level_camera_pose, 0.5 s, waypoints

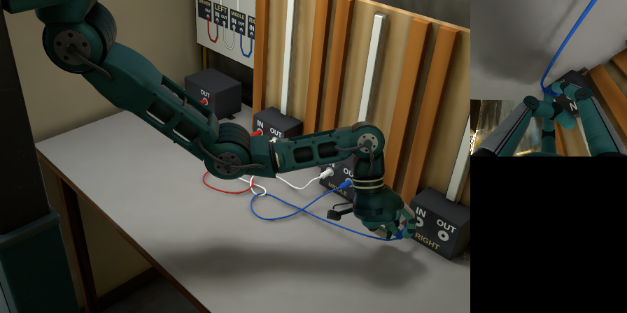R 351 757 840, 57 81 12, 49 -46 74, 22, tips 0 30 106, 13 7 154, -12 7 153. Base. Camera 1638, 0 56 83, 100 -1 0
R588689460557581512549454574022t500500500i500500500m500500500 B500500500

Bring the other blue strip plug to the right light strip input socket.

R590689462557582512550455574007i483490490m516491490
